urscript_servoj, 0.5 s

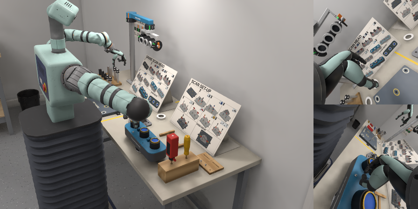R joints 45 78 -74 129 81 -36 -5, 308 -185 915, 0 0 -100, 27 96 0, 0, tips 14 31 91, 15 48 92, 5 36 63. L joints 48 88 -42 126 86 -76 74, 442 299 1090, 0 1 -100, -100 9 0, 40, tips 13 -3 105, 13 -75 105, 6 -37 62. Torso joints 330. Base. Camera -284 -1411 1746, 45 77 -46, 86 -50 1
servoj([0.7905, 1.3610, -1.2973, 2.2572, 1.4223, -0.6314, -0.0853]) # right
rq_move(255) # right
set_thumb([0.014, 0.031, 0.091]) # right
set_index([0.015, 0.048, 0.092]) # right
set_middle([0.005, 0.036, 0.063]) # right
servoj([0.8349, 1.5333, -0.7246, 2.2062, 1.4974, -1.3303, 1.2930]) # left
rq_move(127) # left
set_thumb([0.013, -0.003, 0.105]) # left
set_index([0.013, -0.075, 0.105]) # left
set_middle([0.006, -0.037, 0.062]) # left
set_torso([0.330])
set_base([0.000, 0.000, 0.0000])

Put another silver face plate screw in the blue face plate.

servoj([0.7272, 1.4119, -1.1711, 2.2793, 1.1610, -0.6939, 0.3968]) # right
rq_move(228) # right
set_thumb([0.014, 0.024, 0.091]) # right
set_index([0.014, 0.055, 0.092]) # right
rq_move(129) # left
set_thumb([0.013, -0.004, 0.105]) # left
